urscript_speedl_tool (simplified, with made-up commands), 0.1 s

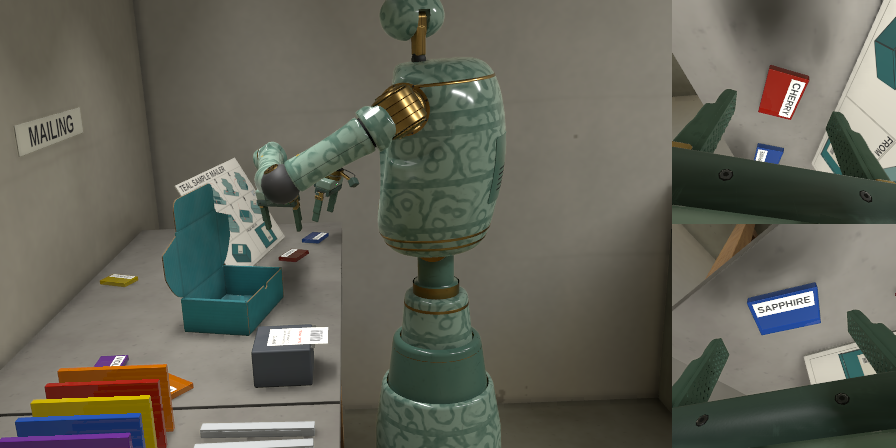R -66 545 2160, -25 96 10, -37 0 -93, 110. L -173 520 1934, 9 97 24, -94 0 35, 84. Base. Camera 634, -1 26 97, 100 5 0

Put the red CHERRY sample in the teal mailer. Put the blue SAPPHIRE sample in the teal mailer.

right: speedl(in_tool([0.000, 0.000, 0.000, 0.00, 0.00, 0.00]), a=5)
right: rq_move(0)
left: speedl(in_tool([-0.055, 0.029, 0.082, 0.04, 0.03, 0.16]), a=5)
left: rq_move(61)
set_base([0.000, 0.000, 0.00])
